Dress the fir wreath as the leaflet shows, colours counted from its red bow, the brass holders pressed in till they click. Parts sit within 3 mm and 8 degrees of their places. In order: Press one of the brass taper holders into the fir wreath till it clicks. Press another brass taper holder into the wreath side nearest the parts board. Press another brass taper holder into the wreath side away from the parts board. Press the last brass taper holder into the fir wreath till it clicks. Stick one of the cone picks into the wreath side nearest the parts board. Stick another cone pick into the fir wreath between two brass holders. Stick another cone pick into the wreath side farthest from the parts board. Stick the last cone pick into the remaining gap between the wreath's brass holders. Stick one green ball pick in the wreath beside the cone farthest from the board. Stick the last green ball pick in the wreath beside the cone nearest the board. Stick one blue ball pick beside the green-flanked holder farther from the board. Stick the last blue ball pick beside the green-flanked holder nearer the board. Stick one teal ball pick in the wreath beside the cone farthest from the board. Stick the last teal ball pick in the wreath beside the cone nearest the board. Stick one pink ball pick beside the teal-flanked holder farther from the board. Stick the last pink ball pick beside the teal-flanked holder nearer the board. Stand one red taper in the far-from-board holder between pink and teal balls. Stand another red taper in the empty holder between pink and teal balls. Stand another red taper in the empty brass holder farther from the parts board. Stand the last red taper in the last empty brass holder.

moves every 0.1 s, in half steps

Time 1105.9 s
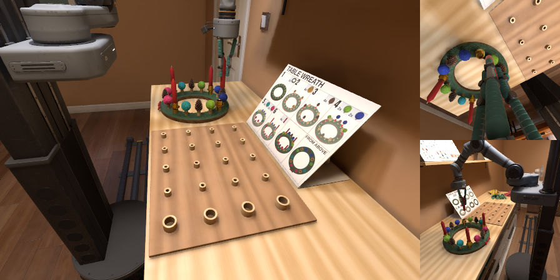C534 R513558469499600499536499407021e466453455

R487562545e504538529
R497558518502500498500e508536515
R501538504
R500516498
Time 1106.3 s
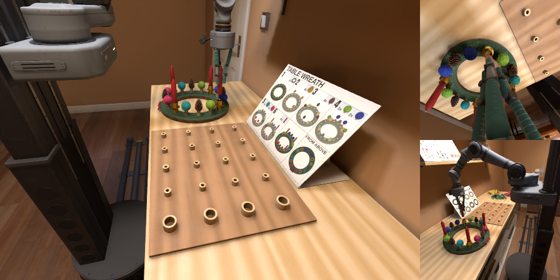C534 R511569475500600499536500407021e467460459

hold
R500500500
hold
hold
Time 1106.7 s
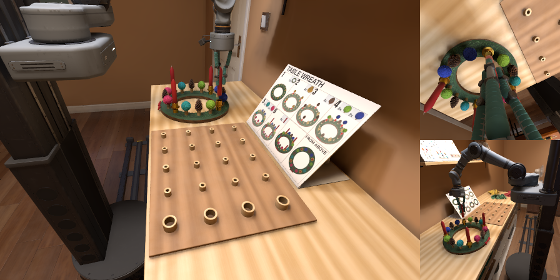C534 R511569475500600500536500407021e467460459

hold
R500510500
R498524500
R498532502
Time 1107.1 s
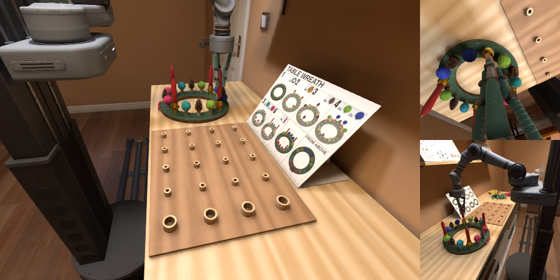C534 R511573475500600500536500407021e468462460

R500532500
R500530500
R500528500
R500526500
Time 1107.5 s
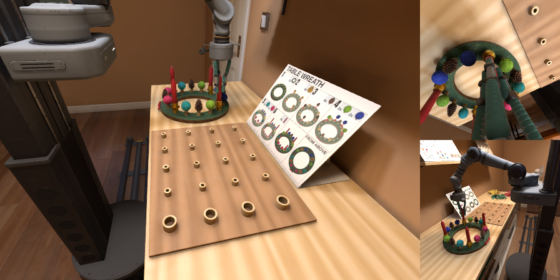C534 R511579475500600500536499407021e470466460

R500522500
R500512500
hold
hold
R498500500500500500517
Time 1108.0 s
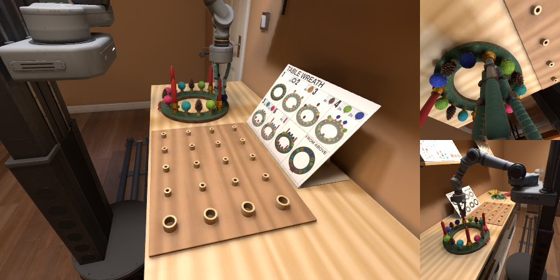C534 R511582475500600500536499407021e470468461

hold
hold
hold
hold
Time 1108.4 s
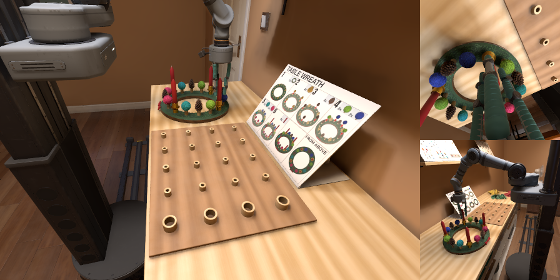C534 R511582475500600500536499407038e470468461

hold
R500498500
R500490500
R500476500
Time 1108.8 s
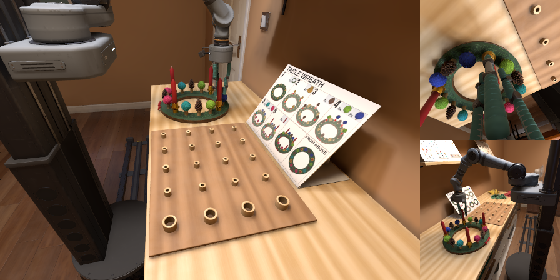C534 R511581475500600500536499407038e470467460

R500454500
R500432500
R501414494
R500410484500500502540
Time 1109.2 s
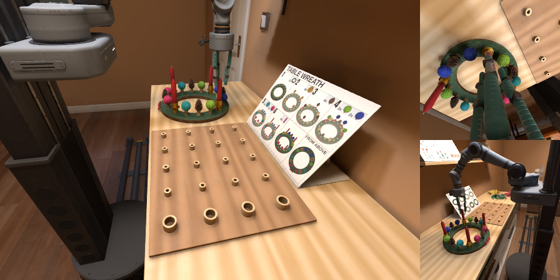C534 R511567475501600500536500407038e466458459

R501430454500500502540
R504456422500500502540
R503482401500500502540
R504494395500500500538e503488444
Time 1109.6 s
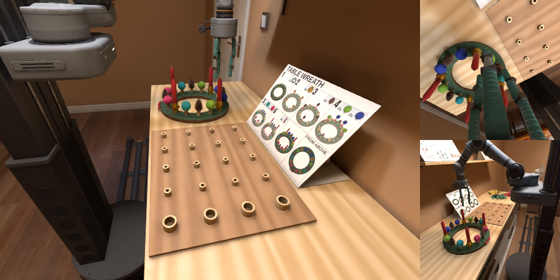C534 R511556461500600500536500407061e465449450

R504500393
R502500397
R504500397498500502500
R504502395
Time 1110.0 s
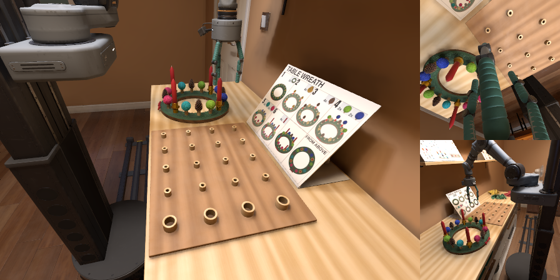C534 R512556441501600501536500407091e466447437

R502502405
R500500421
R500498447
R501500468
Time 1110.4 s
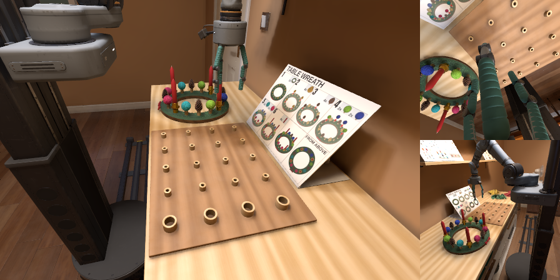C534 R513556422500600500536500407090e468446428

R500500486
hold
R500500500
hold
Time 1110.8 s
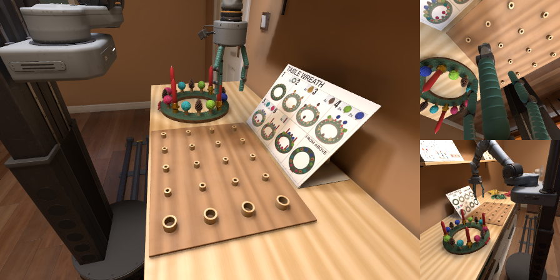C534 R513556419500600500536500407090e468446426

hold
hold
hold
hold
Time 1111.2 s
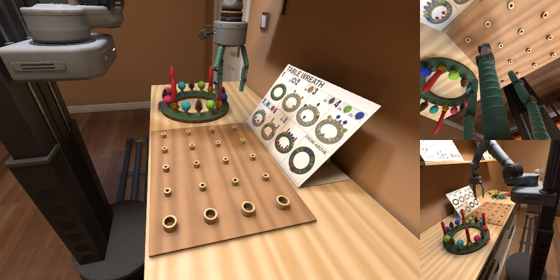C534 R513556419500600500536500407090e469446427

hold
hold
hold
hold
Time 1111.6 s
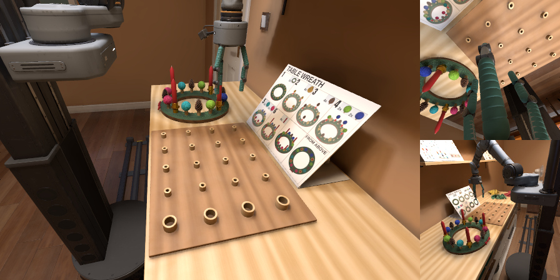C534 R513556419500600500536500407090e468446427

done
